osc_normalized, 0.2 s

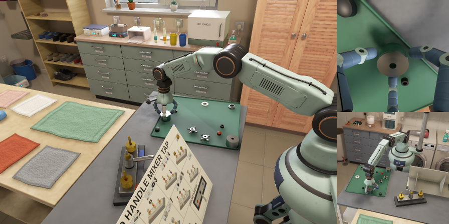R 649 -184 33, 1 1 -100, 32 -95 0, 60, tips 0 -38 140, 33 19 140, -33 19 140. Base. Camera 262 685 738, 32 -75 -59, -93 -36 -5

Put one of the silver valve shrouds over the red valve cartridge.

[0.001, -0.001, -0.024, 0.000, 0.000, 0.000, 0.15, 0.000, 0.000, 0.000, 0.000, 0.000, 0.000, 0.000, 0.000, 0.000, 0.000, 0.000, 0.000]
